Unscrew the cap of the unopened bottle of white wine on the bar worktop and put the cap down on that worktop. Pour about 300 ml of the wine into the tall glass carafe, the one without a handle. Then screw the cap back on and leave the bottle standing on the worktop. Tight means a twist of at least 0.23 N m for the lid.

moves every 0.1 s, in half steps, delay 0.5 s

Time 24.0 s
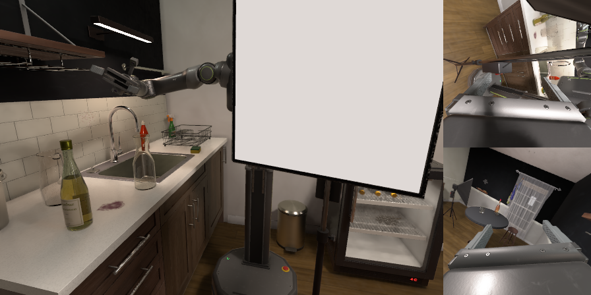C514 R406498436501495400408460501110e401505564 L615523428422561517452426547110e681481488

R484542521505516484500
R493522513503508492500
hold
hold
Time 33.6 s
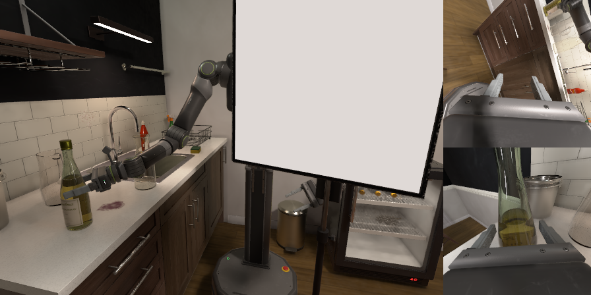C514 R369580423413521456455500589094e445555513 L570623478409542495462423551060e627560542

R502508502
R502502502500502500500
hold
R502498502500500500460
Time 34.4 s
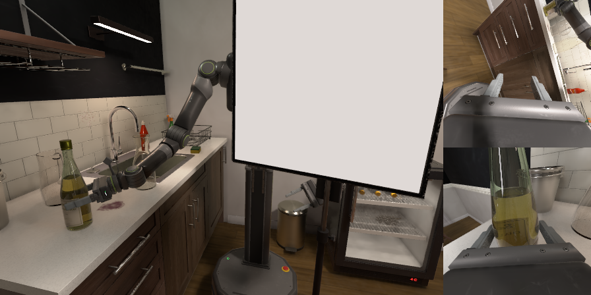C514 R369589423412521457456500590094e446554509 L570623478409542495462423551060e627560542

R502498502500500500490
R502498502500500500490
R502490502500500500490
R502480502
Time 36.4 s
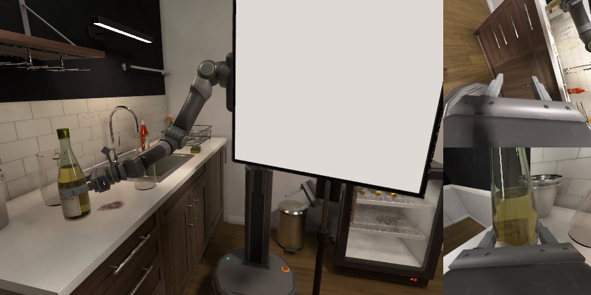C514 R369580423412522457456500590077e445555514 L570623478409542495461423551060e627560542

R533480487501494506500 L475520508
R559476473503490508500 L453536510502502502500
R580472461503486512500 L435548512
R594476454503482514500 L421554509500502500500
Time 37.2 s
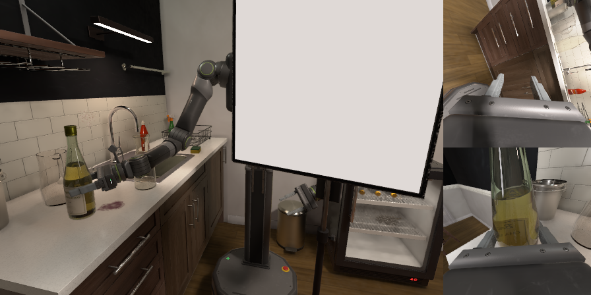C514 R380576417414517451450495586077e451557513 L560630479409541496463422551057e617563540

R606502461507478513500 L410526470503510494500
R605514467509478513500 L415510457503512494500
R603524469511478513500 L420498445503514492500
R596540476513476511500 L431482436503516492500
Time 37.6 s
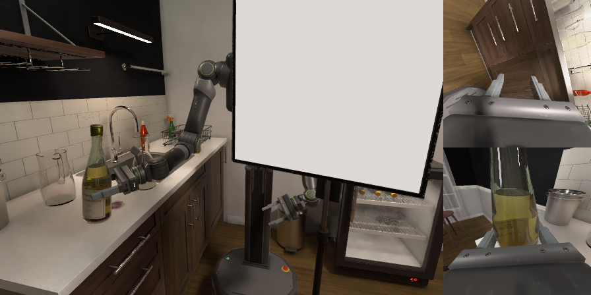C514 R402575406421510439439486578077e464561511 L539642478409542499463422551057e601568530

R590554484515476509500 L440466431501516490500
R579570497517478510500 L450456427501514490500
R570578506519478510500 L456446426501512490500
R559586517521478508500 L466440427501512488500
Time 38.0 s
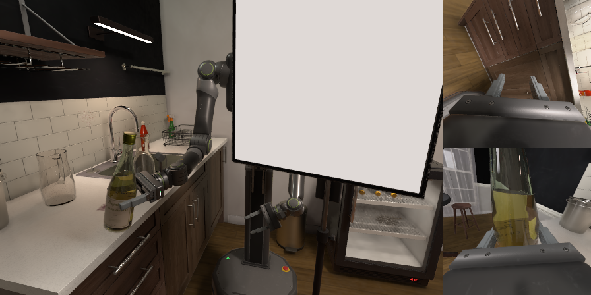C514 R424579398431508428429474565077e476562510 L520645469412546508465423553054e588569514

R552588525523480508500 L472434427499512488500
R543592536523482510500 L478430430499512488500
R536588545523482510500 L482426432499512488500
R531584557523482510500 L486422435499510488500
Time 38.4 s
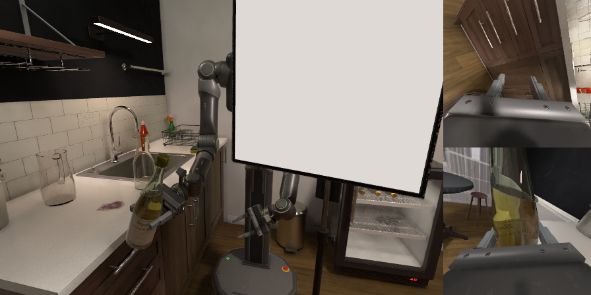C514 R442595396444514418421461547077e483563510 L508637452417552519465424555054e579567498

R529576565521484512500 L489418437499510488500
R529568577517488514500 L493416443499510488500
R529558581515490515500 L494422451499508490500
R529548585513490517500 L497440466499506492500
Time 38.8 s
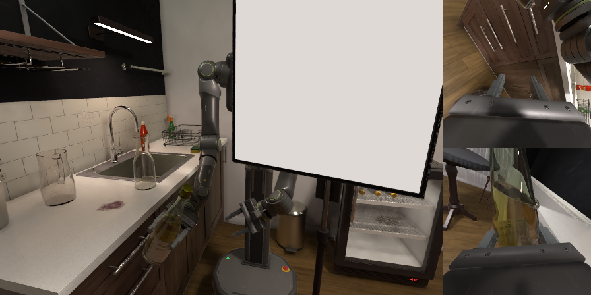C514 R451616403456525414419449527077e484564513 L503622436424560526463428559054e574562484

R525538580511492515500 L502460480499504494500
R521524564507494511500 L503478494500502498500
R514510541503498508500
R506500519
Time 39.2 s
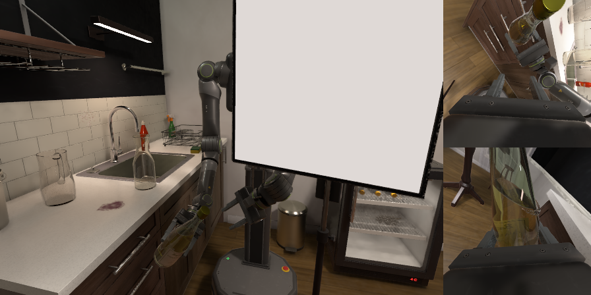C514 R457633418461534414422438510077e486567522 L500605422432567530461432562054e571555471

R503496506500500502500
hold
L502498502
hold
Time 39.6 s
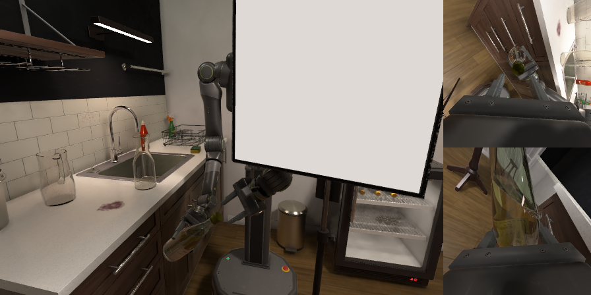C514 R461640432462535414428431503077e489568531 L500600420435569532460433563054e570553467

hold
hold
R500494502 L504496504
R500496502
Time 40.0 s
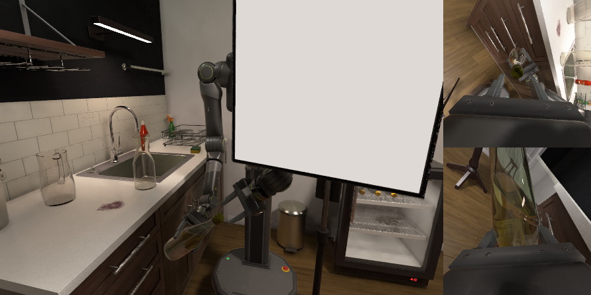C514 R461640432462535414428430503077e490568531 L500600419434569532460433563054e570552467

L504496504
R502494502
hold
hold
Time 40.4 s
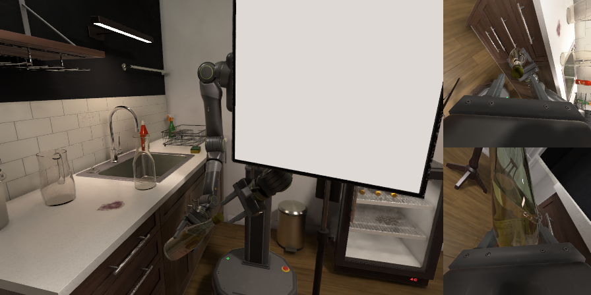C514 R461640432462535414428430503077e489568531 L500600419434569532460433563054e570553467

L497502506
L491508509500500500494
L483516511
L475522514498502500492
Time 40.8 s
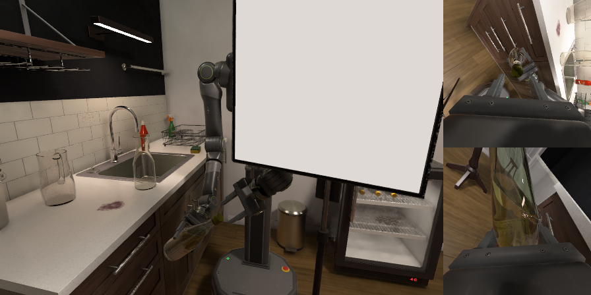C514 R461640432462535414428430503077e489568530 L500600420434569532460433563054e570553468

L471524516
L473524514
L481518512
L489508509500500500500
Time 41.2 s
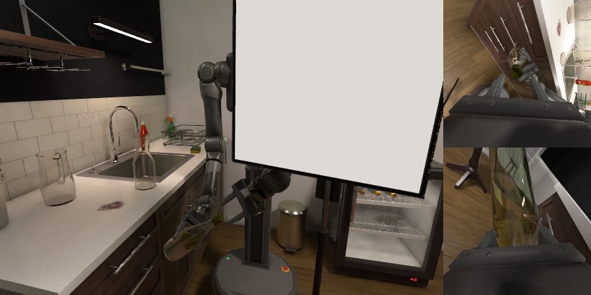C514 R461640432462535414428430503077e489568530 L498602421434568532460433562052e568552468

L497502506
hold
hold
L504496502500500500460
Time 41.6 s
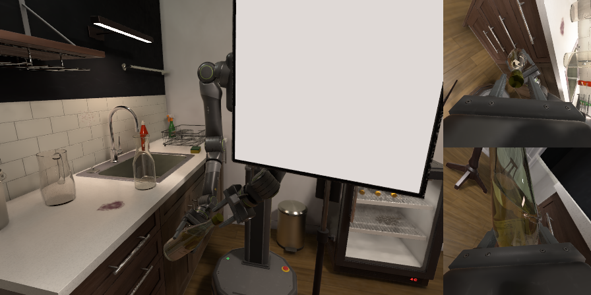C514 R461640432462535414428430503077e489568530 L491608423435569532461433563046e564550467

L504498502500500500460
L504498502500500500460
hold
L504496504500500500467
hold
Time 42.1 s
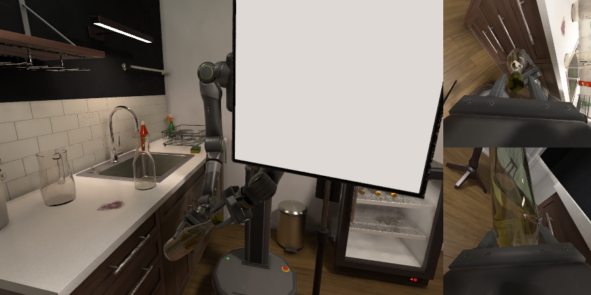C514 R461640432462535414428430503077e489568530 L491608423435569532460433563046e563549466

hold
hold
hold
hold
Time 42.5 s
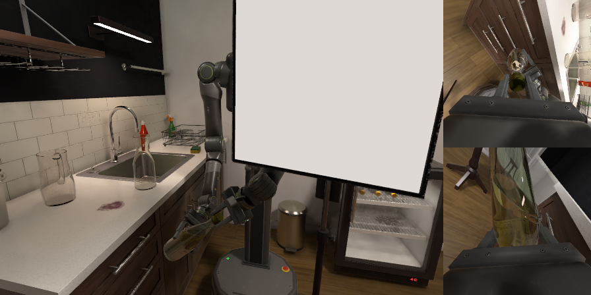C514 R461640432462535414428431503077e489568530 L491609423435569532460433563032e563549466

L502496504506494499500
L502496504512486495500
L502494504519480492500
L504496504523474490500
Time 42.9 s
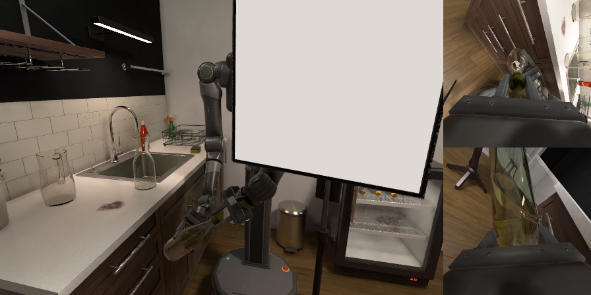C514 R461640432462535414428431503077e489568530 L491609423435569532460433563032e563549466

L504496504525472488500
R502494502500502504500 L504496504525474488500
L502496502525474488500
L502496502525474488500
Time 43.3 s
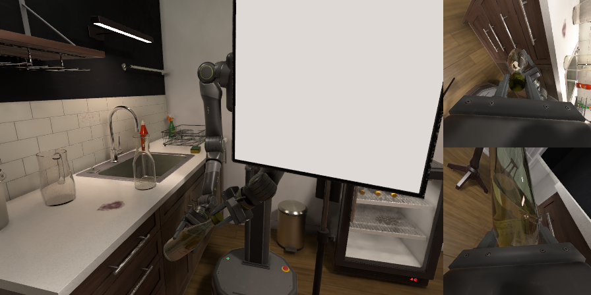C514 R461640432463536414428431502077e489568531 L491609423435569532456432558032e563549466

L502496504523474488500
L504496504523476490500
L504496504519478492500
L502496504515484493523
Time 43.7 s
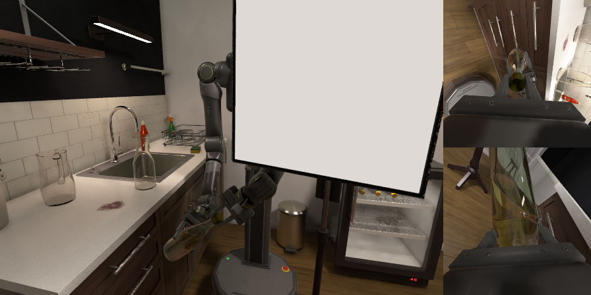C514 R461640432463536414428431503077e489568530 L491609423435569532439428533032e563549466

L502496504508492497500
hold
hold
hold
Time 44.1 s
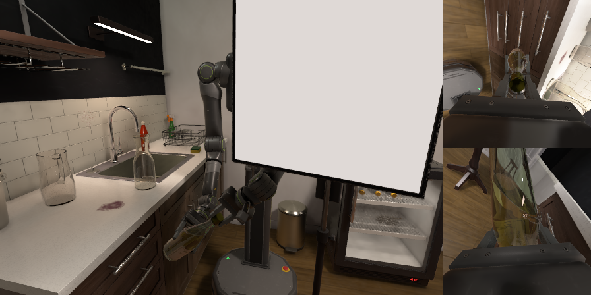C514 R461640432462535414428431503077e489568530 L491609423435569532429430507032e563549466

hold
R502492504498500500500
hold
hold
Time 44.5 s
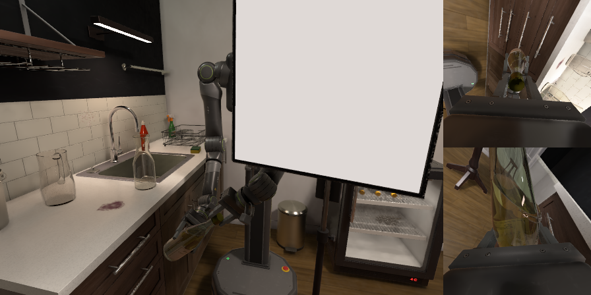C514 R461641432462536415429430503077e489568530 L491608423435569532427431500050e563549466

hold
L512488501
R502492500 L520480496
R499492490500502498500 L529472492
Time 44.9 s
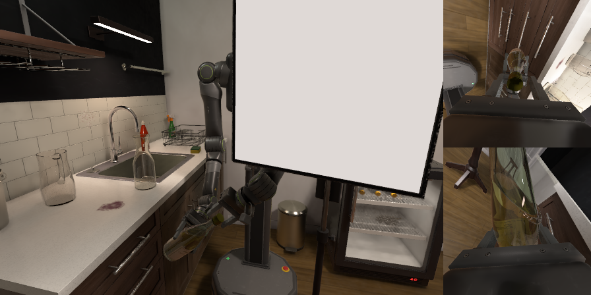C514 R461640432462535414428430503077e489568530 L491608423435569532427431500055e563549466

R492492473501504494500 L531466489
R482484450497508490500 L527468490
R476472432495514486500 L521478494
R473456421491516483500 L512488497
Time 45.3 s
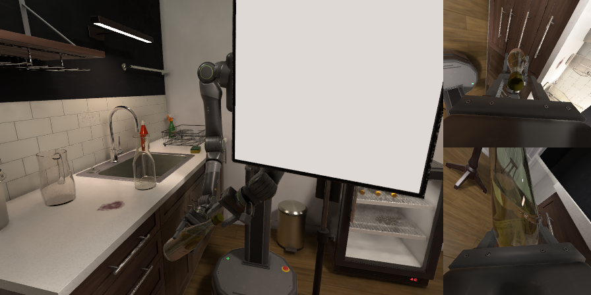C514 R461640432462535414428430503077e489568530 L492607423435569532427431500055e565550467

R473440423487518483500
R474422431483520486500 L504496504500500500500
R475410442481520488500
R476402452477520490500
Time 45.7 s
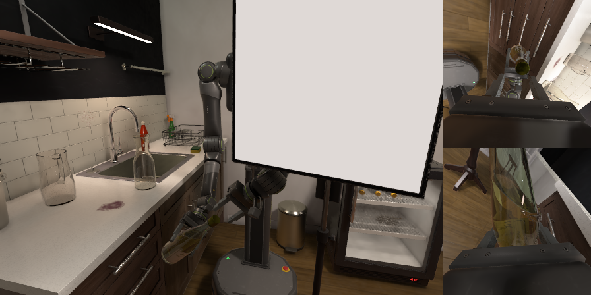C514 R458639424460537416424435507077e486566520 L497601420435569532427431500055e568551467

R473396460477520492500
R470394471476522494500
R464392481476522496500
R459394490476524496500 L502496504
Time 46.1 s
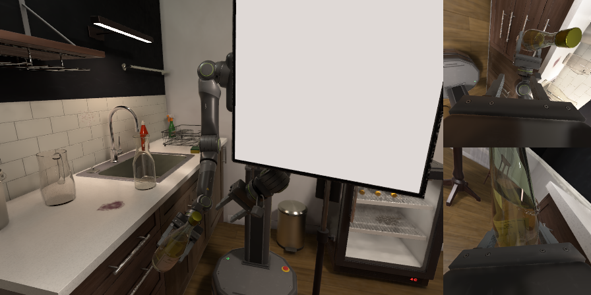C514 R451627407453535419419447524077e484563510 L498601419435569532427432500055e568552467

R450394500476524496500
R441400513478526496500
R432410524480526496500
R423428531480526494500
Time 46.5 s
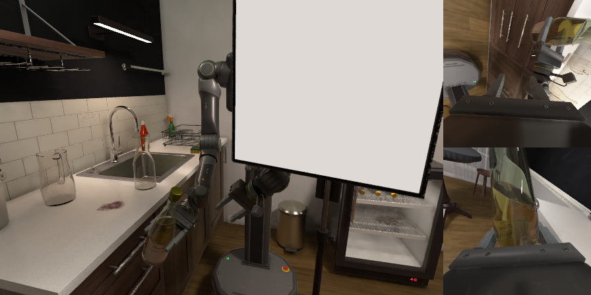C514 R444606398442526423421459546077e484562508 L498601419435569532427432500055e568552467

R414444539482526494500
R410460546486526495500
R407472550489524493500
R407484554489522493500
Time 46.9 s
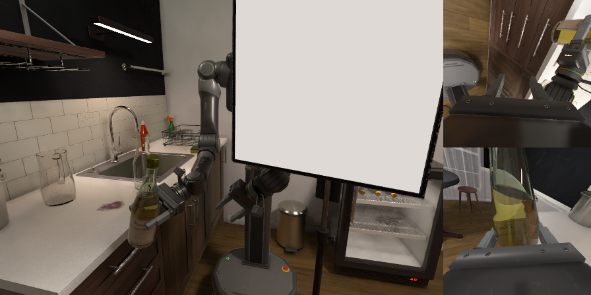C514 R432587399429517432430471566077e481562508 L498600419435569532427431500055e568552467

R409492556490522495500
R411500557492522495500
R411504555493520493500
R413508557493520493500
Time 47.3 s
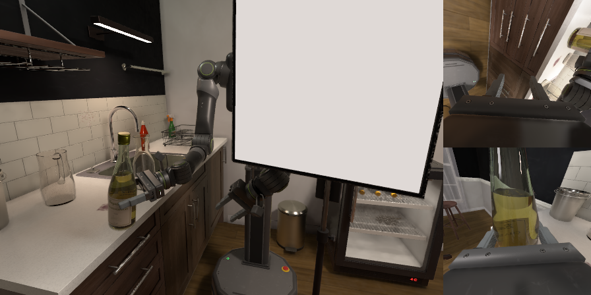C514 R412578407417515446444483581077e471562510 L498600420435569532427432500055e568552467

R417512557495518494500
R427518552495516494500
R440522545496514496500
R465522529498510498500
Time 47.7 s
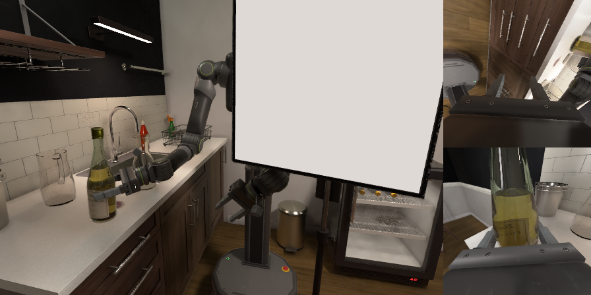C514 R391578418410517459457492590077e459560512 L498600420435569532427432500055e568552467

R486520517
R499512506
R504508504500500500533
hold
